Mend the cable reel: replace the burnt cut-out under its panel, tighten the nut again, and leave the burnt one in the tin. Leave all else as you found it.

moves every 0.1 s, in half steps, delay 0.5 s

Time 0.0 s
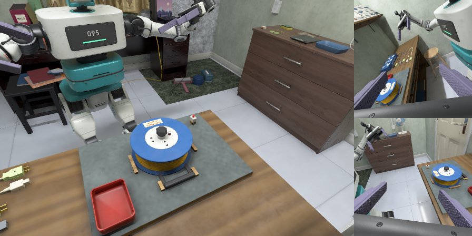C540 R402555377583545532522527406128e311586381 L494556467432526431444542571128e509587562

hold
B502500504
B506500515
B512500530
R503500500 B518501544
L501500501 B523501555
R503500500 B527501564
B529502569
B529502570
R501500501 B528502568
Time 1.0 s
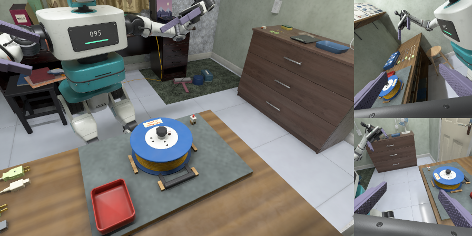C540 R411555375581545538528527408128e318586375 L497556471436526427440542568128e507587565

B525502563
B522501555
B518501544
B513501531
B507500517
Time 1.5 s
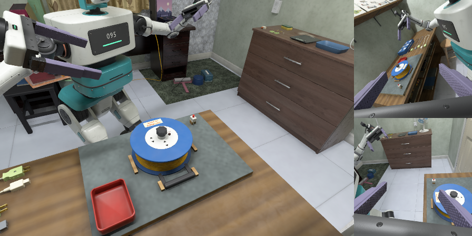C540 R452555372568545557551527418128e360585350 L510556487457526413424542550128e496588580

R496500499 L499500499
hold
hold
hold
hold
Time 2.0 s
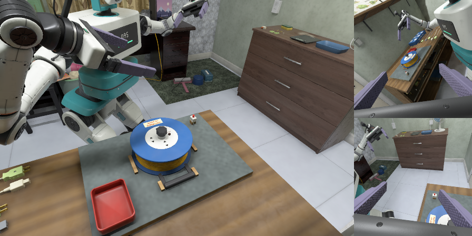C540 R479555377557546568564527428128e397585337 L516556501473525407417542536128e484588591

hold
R509502503506506511496
R520504505515516525486
R536506506526530545500
R545512507534540563475
R547520503534550571500
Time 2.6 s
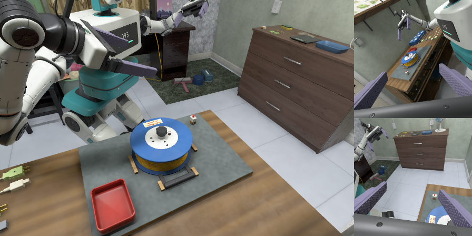C540 R478555377558545568564527428128e396586337 L516556500473526407417542536128e484587591

R545526499531556577490
R539532491526560577500
R534538482520564575489
R525544477514570572500
R519550471509574569490
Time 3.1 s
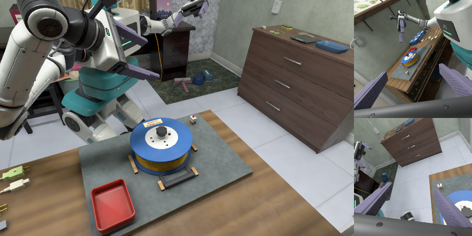C540 R486557379554554564527562426103e400579336 L516556500473526407417542536128e484587591

R515554464503576566500e528458505 Le500500500
R508558457497580564490e514446505
R500562450491582558500e509450505
R496566446484584554491e512452508
R492568442478584546500e513454510
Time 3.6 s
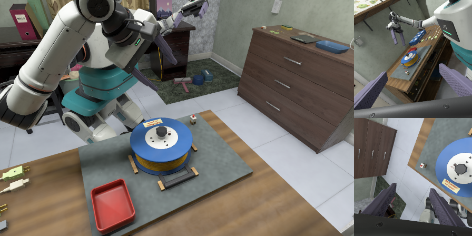C540 R496568374540578547437561452073e416570336 L516556500473526407417542536128e484587591

R489564442474578539497e512458511
R490548455479558527500e513470510
R494530472485536516500e510482507
R494516486490518507500
hold
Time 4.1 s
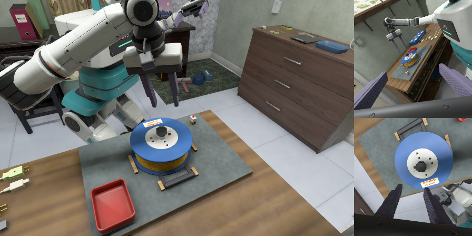C540 R497585361515597518402512518053e421557338 L516556500473526407417542536128e484587591

hold
hold
R501502501500508500500
R501508501501518501500
R499524501503518500500
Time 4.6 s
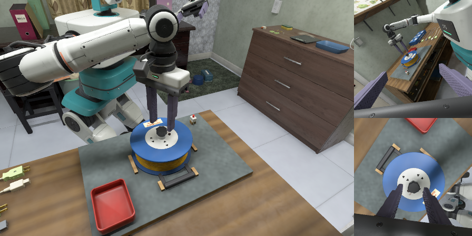C540 R495595353500600500416500554050e424550340 L516556500473526407417542536128e484587591

R499538501501512499500
R500534500500506500500
R500524500
hold
R500502500
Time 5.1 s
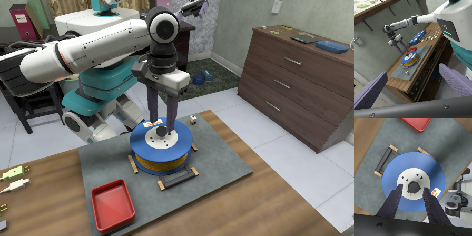C540 R495596353500600500421499561050e424550340 L516556500473526407417542536128e484587591

hold
R500500500500500500460
R500500500500500500460
R500500500500500500460
hold
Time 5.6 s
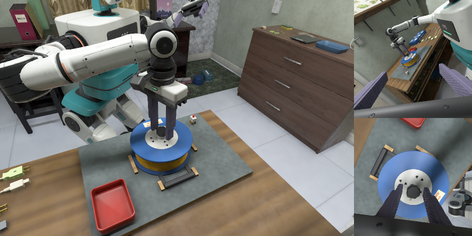C540 R494603353500600501424499564050e423553339 L516556500473526407417542536128e484587591

R500500500500500500463
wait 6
R500500500499454499500
R500500500499408499500
R500500500499392499500
R500500500499390499500e500498500
R500500500499390499500
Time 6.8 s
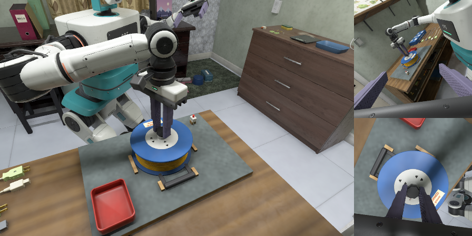C540 R494603353500600501423499564029e423553339 L516556500473526407417542536128e484587591

R500500500500392497500
R500500500501392499500
R500500500501390499500
R500500500501390499500
R500500500501392499500
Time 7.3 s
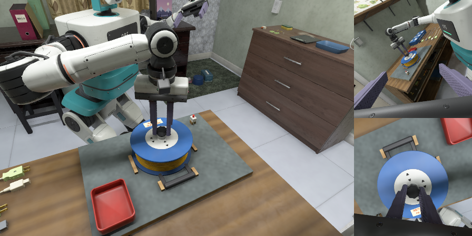C540 R494603353499600500400499493029e423554339 L516556500473526407417542536128e484587591

R500500500501392499500e496502499
R500500500501392499500
R500500500501390499500
R500500500500390500500
R500500500501392501500
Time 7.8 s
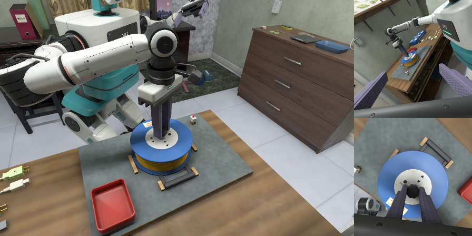C540 R494603353500600500456500410029e424556339 L516556500473526407417542536128e484587591

R500500500501392501500e500500500
R500500500501390501500
R500500500501390501500
R500500500500392500500
R500500500500392500500
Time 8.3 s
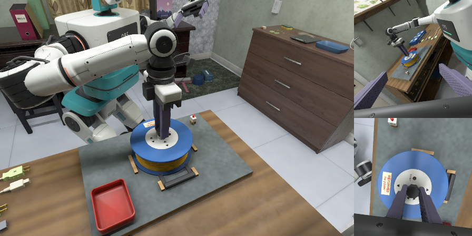C540 R494602353500600500556500417029e424557339 L516556500473526407417542536128e484587591

R500500500499390501500e504498501
R500500500499390501500
R500500500499392501500e499488501
R500500500499392501500
R500500500499390501500e501494501
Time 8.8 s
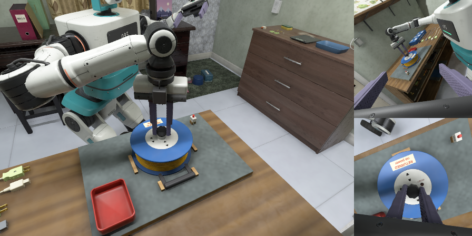C540 R494602353501600500599499517029e424558339 L516556500473526407417542536128e484587591

R500500500500398500500
R500500500499438499500
hold
R500500500499496499500
hold
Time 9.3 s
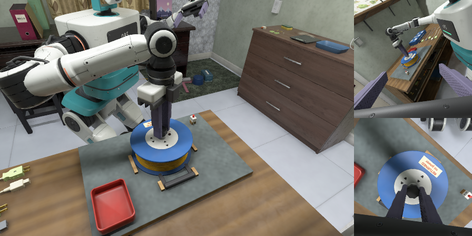C540 R494602353500600501544499590029e424557339 L516556500473526407417542536128e484587591

hold
R500500500499500499513
hold
hold
hold
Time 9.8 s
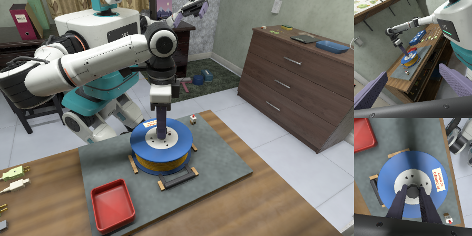C540 R494602353500600501497499600029e424557339 L516556500473526407417542536128e484587591

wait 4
R501500499500508500500
R501500499500548500500
R500500500500590500500
R499500501500608500500
R500500500501612501500e499490501
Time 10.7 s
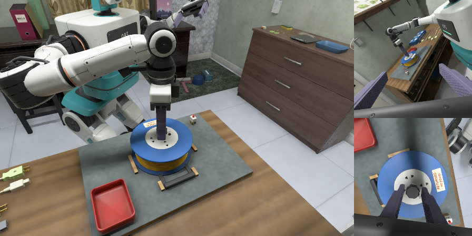C540 R494602353500600500496500600042e424557339 L516556500473526407417542536128e484587591

R500500500501612501500
R500500500500610500500
R500500500500610500500
R500500500500612500500
R500500500500612500500
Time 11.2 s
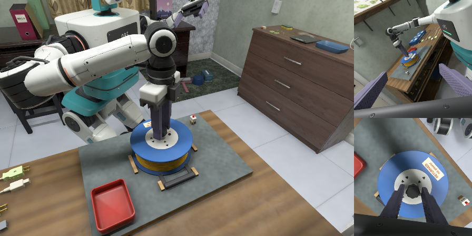C540 R494602353500600500551500586042e424557339 L516556500473526407417542536128e484587591

R500500500500610500500e494490500
R500500500501610499500
R500500500500612500500
R500500500500612500500
R500498500500612500500
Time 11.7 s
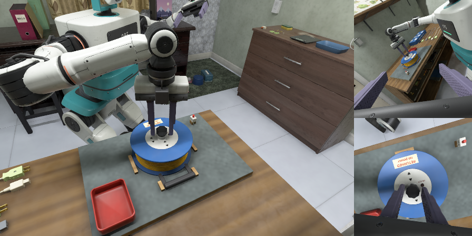C540 R494602353500600500600500496042e424555339 L516556500473526407417542536128e484587591

R500500500500612500500
R500500500500610500500e496490502
R500500500500610500500
R500500500500612500500
R500500500500612500500
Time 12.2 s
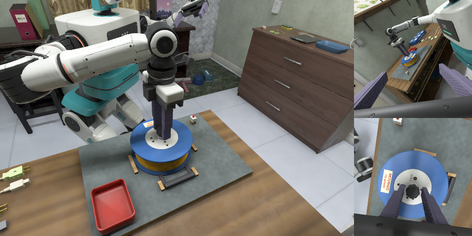C540 R495602353500600500545500410042e423554339 L516556500473526407417542536128e484587591

R500500500500610500500
R500500500500610500500e499490501
R500500500500604500460
R500500500500564500460
R500500500500522500460
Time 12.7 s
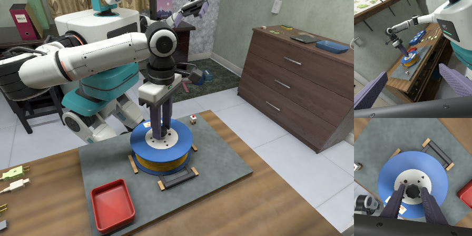C540 R494602353500600500443500418042e423552339 L516556500473526407417542536128e484587591

R500500500
R500500500500500500490
R500500500500500500490
R500500500500492500490
R500500500500452500500
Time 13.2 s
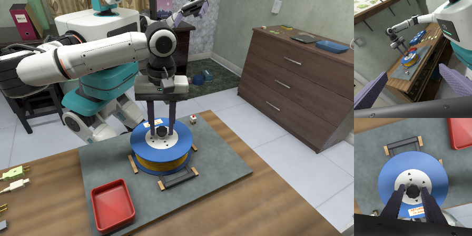C540 R494602353500600500400500495042e422551339 L516556500473526407417542536128e484587591

R500500500500410500500
R500500500500392500500
R500500500500388500500
R500500500500388500500e500500500
R500500500500388500500
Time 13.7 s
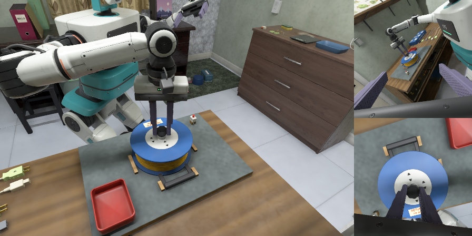C540 R494602353500600500401500490029e422551339 L516556500473526407417542536128e484587591

R500500500500388500500
R500500500500390500500
R500500500500390500500
R500500500500388500500e497498500
R500500500500388500500
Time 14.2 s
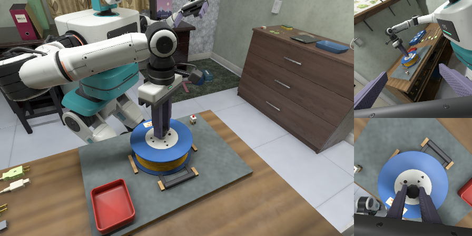C540 R494602353500600501458500409029e423553339 L516556500473526407417542536128e484587591

R500500500500388500500
R500500500500388500500
R500500500500390500500
R500500500500390500500
R500500500500388500500
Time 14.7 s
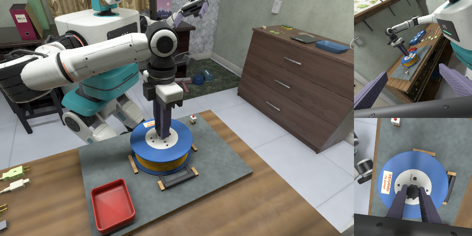C540 R494602353500600500560501420029e423554339 L516556500473526407417542536128e484587591

R501500499500388500500e500500500
R501500499500388500500
R501500499500388500500
R501500499500388500500
R501500499500390500500
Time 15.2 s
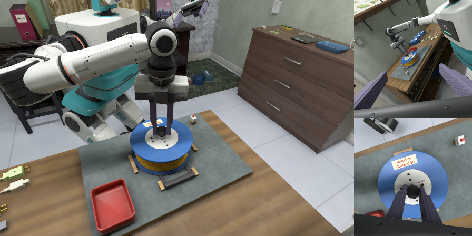C540 R494602353500600500599500514029e424555339 L516556500473526407417542536128e484587591

R501500499500398500500
R501500499500436500500e497496500
R501500499500478500500
hold
hold
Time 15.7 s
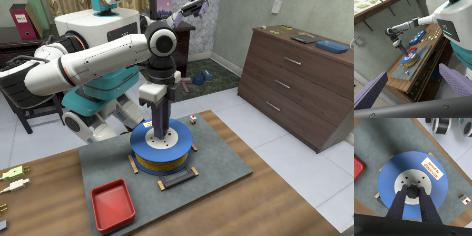C540 R494602353500600500535500594029e424557339 L516556500473526407417542536128e484587591

R501500501500500500513
hold
hold
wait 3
R499500499500508500500
R499500499500548500500
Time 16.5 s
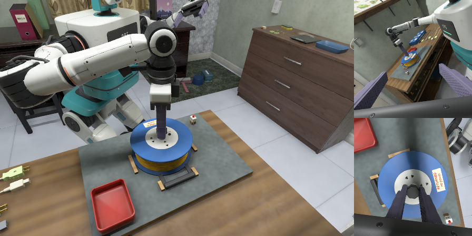C540 R494602353500600500496500600029e424556339 L516556500473526407417542536128e484587591

R500500500500590500500
R500500500500608500500
R500500500500612500500
R500500500500612500500
R500500500501610499500e497492500
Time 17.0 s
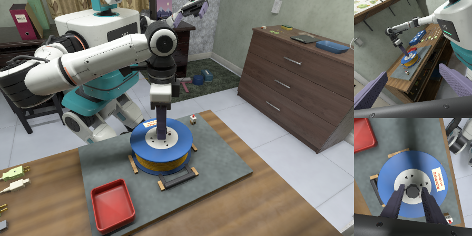C540 R494602353500600500499500600042e424556339 L516556500473526407417542536128e484587591

R500500500501610499500
R500500500500612500500
R500500500500612500500
R500500500500612500500e499490501
R500500500501610499500
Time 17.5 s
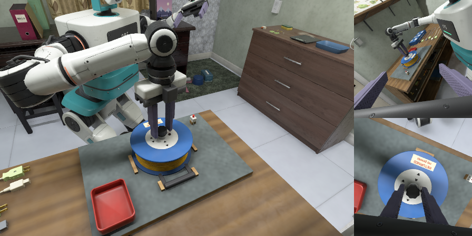C540 R494602353500600500582500557042e424556339 L516556500473526407417542536128e484587591

R500500500501610499500
R500500500500612500500
R500500500500612500500
R500500500500610500500
R500500500500610500500e496490502
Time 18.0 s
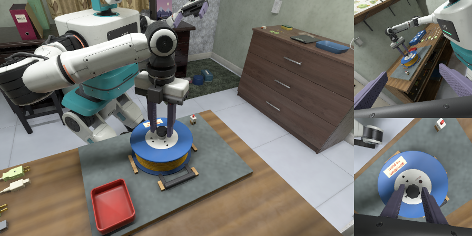C540 R494602353500600500589500455042e423554339 L516556500473526407417542536128e484587591

R500500500500612500500
R500498500500612500500
R500500500500612500500
R500500500500610500500
R500500500500610500500e499490501
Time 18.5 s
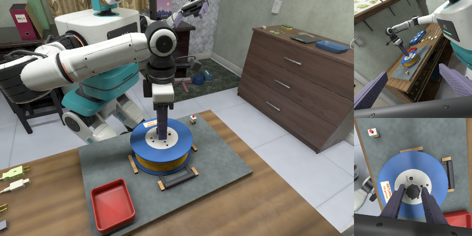C540 R494602353500600500503500400042e423554339 L516556500473526407417542536128e484587591

R500500500500604500460
R500500500500564500460
R500500500500522500460
R500500500
R500500500500500500471
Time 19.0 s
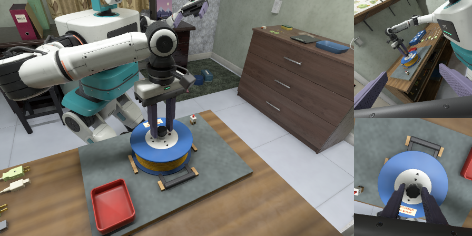C540 R494602353500600500409500458042e423551339 L516556500473526407417542536128e484587591

hold
R500500500500492500500
R500500500500452500500
R500498500500410500500
R500498500500392500500
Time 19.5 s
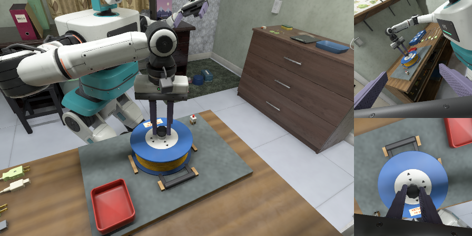C540 R494602353500600500400500497029e422551340 L516556500473526407417542536128e484587591

R500498500500388500500e500500500
R500498500500388500500
R500498500500388500500
R500498500500388500500
R500498500500390500500
